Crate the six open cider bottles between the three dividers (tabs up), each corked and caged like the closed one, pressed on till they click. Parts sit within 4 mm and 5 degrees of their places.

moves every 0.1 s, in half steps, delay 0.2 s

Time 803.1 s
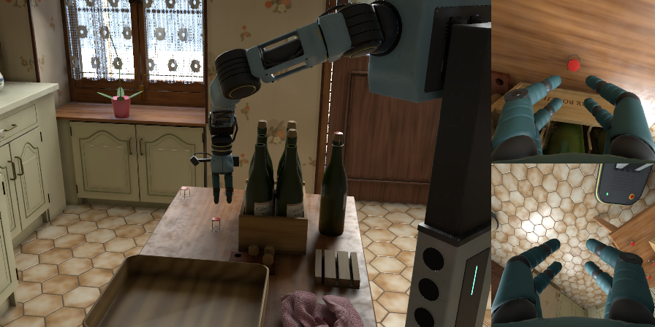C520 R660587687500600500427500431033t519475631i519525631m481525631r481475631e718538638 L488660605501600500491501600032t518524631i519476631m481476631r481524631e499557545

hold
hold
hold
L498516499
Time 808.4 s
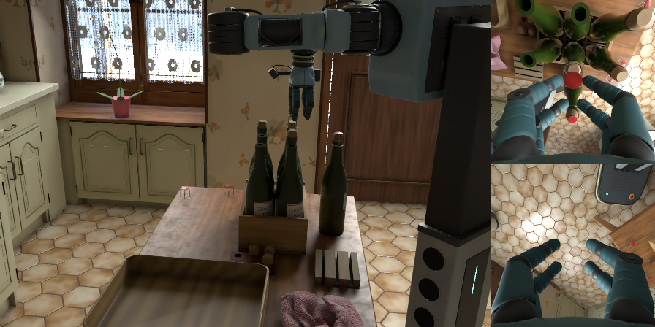C520 R660587687500600500427500431033t519475631i519525631m481525631r481475631e718538638 L542595603500600500495500600025t518520631i519479631m481486629r481513629e494534543

L500534497
L500526497
L501518496
L501512498t500497499i500505499
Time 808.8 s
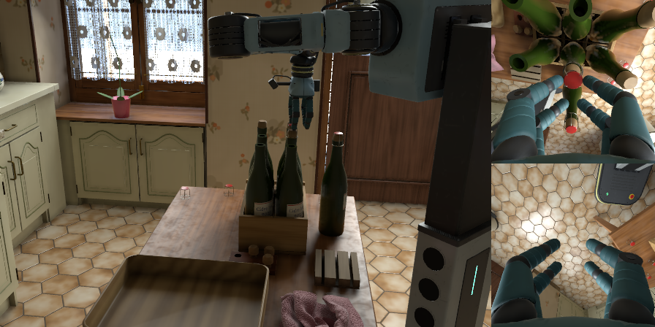C520 R660587688500600500427500431033t519475631i519525631m481525631r481475631e718538638 L542602603500600500495500600025t518520631i519479631m481486629r481513629e494537544

L501508498t500499500i500502500
Lt500501500i500499500m500499500r500501500
L500500497t500504500i500497500m500496500r500504500
hold
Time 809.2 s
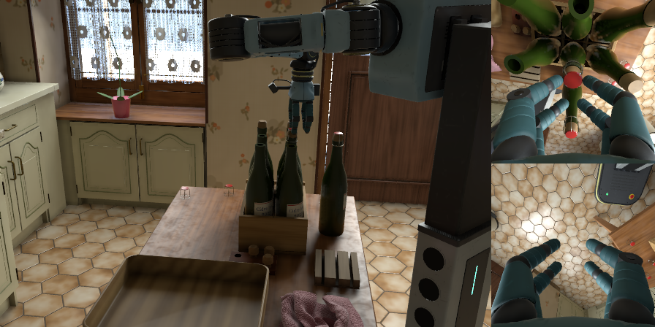C520 R660587687500600500427500431033t519475631i519525631m481525631r481475631e718538638 L542604603500600500495500600026t518521631i519478631m481486629r481513629e495538545

Lt500502500
Lm500495501r500505501
Lm500495502r500506502
Lm500495502
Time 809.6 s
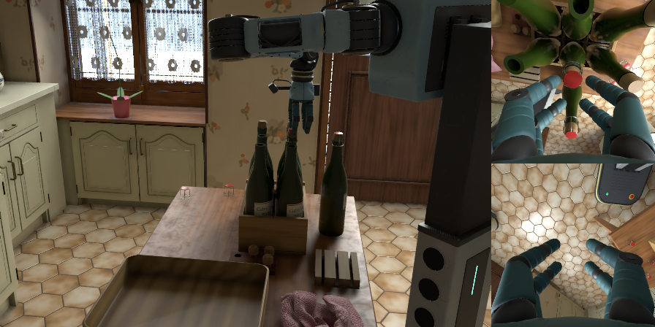C520 R660587688500600500427500431033t519475631i519525631m481525631r481475631e718538638 L542604603500600500495500600032t518524631i519476631m481482629r481517629e495538545

Lr500504501
Lm500498500
hold
L500498497m500499500
L501484496
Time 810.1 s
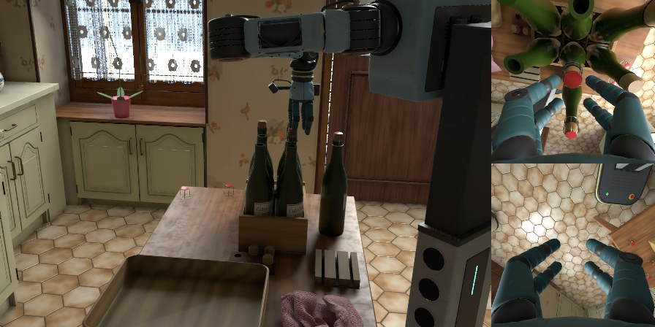C520 R660587688500600500427500431033t519475631i519525631m481525631r481475631e718538638 L542604603500600500495500600032t518524631i519476631m481477631r481523631e495538544

L501472496t500495500i500506500m500504500r500495500
L501476496
Lt500495500m500504500
L500496497t500495500i500506500m500504500r500495500
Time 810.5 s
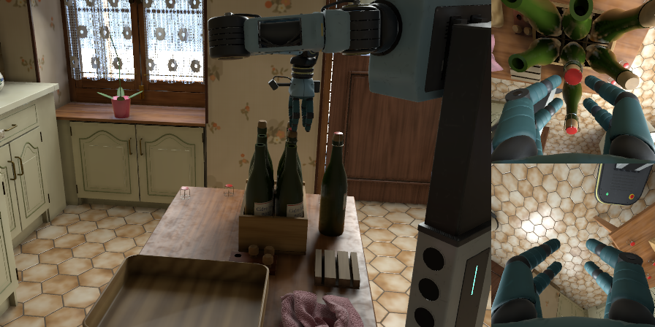C520 R660587688500600500427500431033t519475631i519525631m481525631r481475631e718538638 L542601603500600500495500600027t518521631i519478631m481478631r481522631e494537544

Lt500495500i500505500m500504500r500495500
Lt500495500i500506500m500504500
Lt500495500i500506500m500504500r500495500
Lt500495500i500505500m500504500r500495500
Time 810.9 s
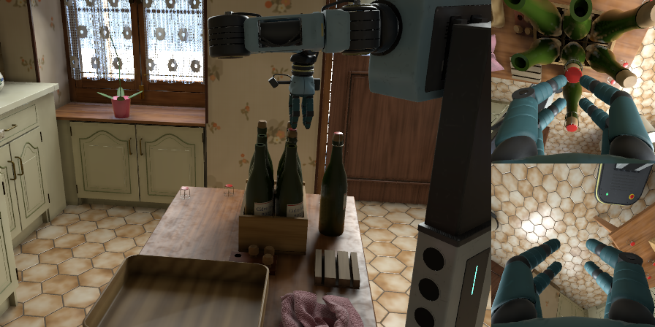C520 R660587688500600500427500431033t519475631i519525631m481525631r481475631e718538638 L542600603500600500495500600015t518515631i519485631m481483631r481516631e494536544

Lm500504500r500495500
Lm500504500
Lt500498499i500504498m500502499r500497499
L500508497t500499500i500501500m500502500r500499500
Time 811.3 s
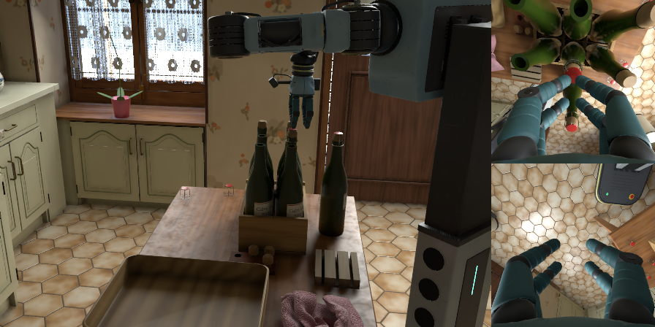C520 R660587687500600500427500431033t519475631i519525631m481525631r481475631e718538638 L542600603500600500495500600004t518510631i519490631m481487631r481511631e494536544

L500516497t500501500
L500520497t500501501
L500522497i500499500
L500528497
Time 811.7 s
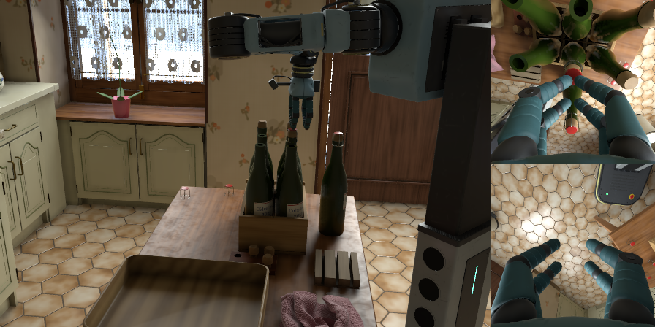C520 R661587687500600500427500431033t519475631i519525631m481525631r481475631e718538638 L542601603500600500495500600001t518509631i519491631m481490631r481509631e494537544

L500532497i500499501
L500534497
L498536496t500502501i500499501m500501500r500499500
L498536496t500498499i500504498m500507497r500493497
